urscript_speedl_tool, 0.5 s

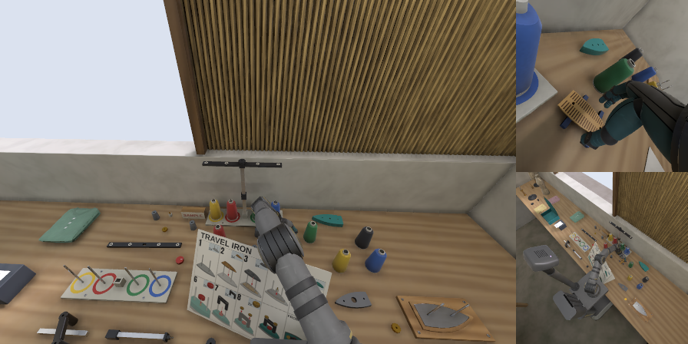R 118 740 538, 0 100 0, 100 0 1, 60, tips 13 3 104, 18 75 105, 3 76 105. Base. Camera 1575, 0 59 81, 100 0 0

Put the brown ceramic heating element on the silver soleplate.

speedl(in_tool([0.002, 0.015, 0.025, 0.00, 0.00, 0.00]), a=5)
rq_move(65)
set_thumb([0.000, 0.000, 0.000])
set_index([0.000, 0.000, 0.000])
set_middle([0.000, 0.000, 0.000])
set_base([0.000, 0.000, 0.000])
